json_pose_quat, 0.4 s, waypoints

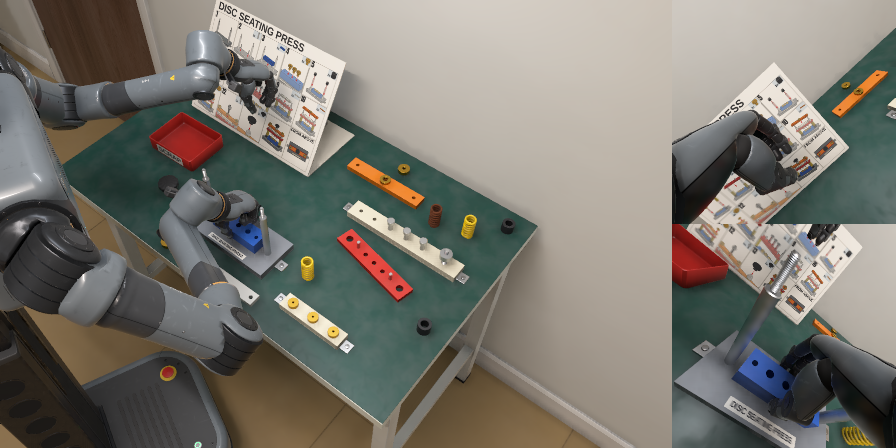R 421 76 46, 0 -1 -100, 93 38 0, 38, tips 16 19 123, 26 73 125, 6 74 125, -14 42 57. L 570 259 204, 1 -1 -100, -97 -26 0, 20, tips 17 -28 124, 25 -65 124, 6 -65 124, -13 -40 67. Base. Camera 182 -833 1222, 29 54 -79, 88 -47 0
{"right": {"position": [0.421, 0.076, 0.046], "rotation": [0.002, 0.557, 0.831, -0.004], "gripper": 0.038, "thumb": [0.016, 0.019, 0.123], "index": [0.026, 0.073, 0.125], "middle": [0.006, 0.074, 0.125], "ring": [-0.014, 0.042, 0.057]}, "left": {"position": [0.570, 0.259, 0.204], "rotation": [0.000, 0.793, -0.609, 0.004], "gripper": 0.020, "thumb": [0.017, -0.028, 0.124], "index": [0.025, -0.065, 0.124], "middle": [0.006, -0.065, 0.124], "ring": [-0.013, -0.040, 0.067]}, "base": [0.000, 0.000, 0.000]}

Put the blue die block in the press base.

{"right": {"position": [0.421, 0.076, 0.042], "rotation": [0.006, 0.557, 0.831, -0.003], "gripper": 0.023, "thumb": [0.018, 0.034, 0.120], "index": [0.026, 0.066, 0.124], "middle": [0.006, 0.067, 0.123], "ring": [-0.013, 0.042, 0.057]}, "left": {"position": [0.570, 0.259, 0.205], "rotation": [-0.001, 0.793, -0.609, 0.005], "index": [0.026, -0.065, 0.124], "ring": [-0.013, -0.041, 0.066]}}
